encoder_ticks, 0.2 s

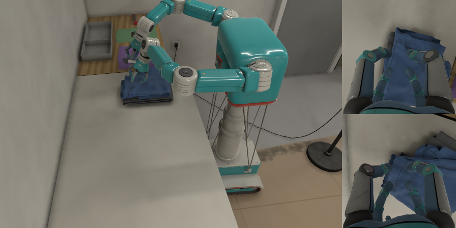R joints 99 47 -85 85 -96 69 83, 607 -148 170, 41 5 -91, -86 37 -36, 38, tips 0 -26 123, 26 0 123, 0 26 123, -26 0 123. L joints 93 29 -69 78 -109 82 41, 587 33 166, 41 -6 -91, 80 -45 39, 38, tips 0 26 123, 26 0 123, 0 -26 123, -25 0 123. Torso joints 364. Base. Camera 477 1123 946, -5 -72 -69, -100 7 0
3173,2578,1085,3012,953,2838,2989,38,0,-26,123,26,0,123,0,26,123,-26,0,123,3104,2373,1265,2936,805,2986,2517,38,0,26,123,26,0,123,0,-26,123,-25,0,123,364,0,0,2048

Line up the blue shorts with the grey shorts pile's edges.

3181,2598,1084,3047,959,2857,2978,38,0,-26,123,26,0,123,0,26,123,-26,0,123,3100,2386,1278,2976,810,3009,2614,39,0,26,123,26,0,123,0,-26,123,-26,0,123,364,0,0,2048
